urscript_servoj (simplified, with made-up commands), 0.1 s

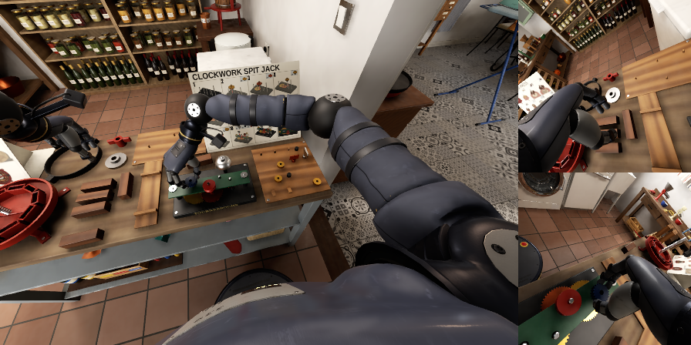R joints 80 11 -89 77 113 -64 -58, 469 101 934, -2 2 -100, -45 89 2, 25, tips 15 24 124, 24 64 126, 6 64 125, -10 43 56, -22 42 51. L joints 87 65 -79 113 58 -81 65, 554 319 1045, 1 0 -100, -96 -29 -1, 37, tips 15 -21 124, 23 -73 125, 6 -73 125, -10 -41 66, -21 -39 59. Torso joints 700. Base. Camera 120 -20 1401, 55 -16 -82, -28 -96 0
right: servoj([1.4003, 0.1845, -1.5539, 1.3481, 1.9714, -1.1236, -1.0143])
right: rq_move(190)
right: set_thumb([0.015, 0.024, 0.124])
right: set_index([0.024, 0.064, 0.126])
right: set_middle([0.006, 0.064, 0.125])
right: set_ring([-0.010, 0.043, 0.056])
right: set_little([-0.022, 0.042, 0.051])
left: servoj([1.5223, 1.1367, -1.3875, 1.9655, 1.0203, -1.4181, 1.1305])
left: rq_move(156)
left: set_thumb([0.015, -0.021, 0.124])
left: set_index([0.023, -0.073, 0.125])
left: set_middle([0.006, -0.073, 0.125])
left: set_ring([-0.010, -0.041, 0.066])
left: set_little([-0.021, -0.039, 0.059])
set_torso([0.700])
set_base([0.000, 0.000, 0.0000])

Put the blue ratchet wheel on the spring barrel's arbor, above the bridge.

right: servoj([1.3772, 0.1822, -1.5596, 1.3381, 1.9578, -1.1133, -1.0282])
right: rq_move(229)
right: set_thumb([0.017, 0.033, 0.122])
right: set_index([0.023, 0.059, 0.124])
right: set_middle([0.006, 0.062, 0.124])
right: set_ring([-0.011, 0.043, 0.056])
left: set_ring([-0.010, -0.040, 0.065])
set_base([0.000, 0.000, 0.0003])
